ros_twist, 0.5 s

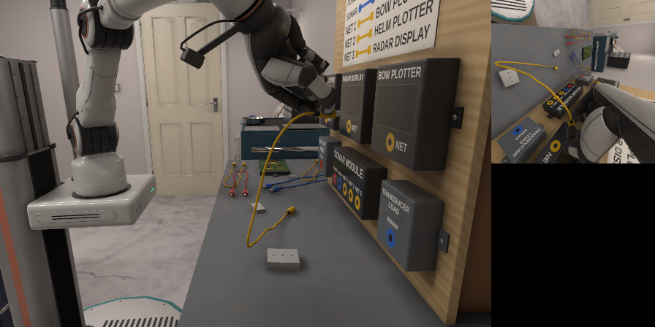R 620 -436 1132, 79 -18 -59, 2 96 -26, 1, tips 24 49 155, 26 80 157, 9 64 89, -14 60 80, -31 59 73. Base. Camera 448 -959 1175, 5 97 -23, 100 -5 -1

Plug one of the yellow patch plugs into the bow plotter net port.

twist: {linear: {x: 0.051, y: -0.043, z: 0.002}, angular: {x: -0.07, y: -0.01, z: -0.13}}
gripper: {position: 0.000}
thumb: {thumb_x: 0.000, thumb_y: 0.000, thumb_z: 0.000}
index: {index_x: 0.000, index_y: 0.000, index_z: 0.000}
middle: {middle_x: 0.000, middle_y: 0.000, middle_z: 0.000}
ring: {ring_x: 0.000, ring_y: 0.000, ring_z: 0.000}
little: {little_x: 0.000, little_y: 0.000, little_z: 0.000}
cmd_vel: {linear: {x: 0.000, y: 0.000}, angular: {z: 0.000}}
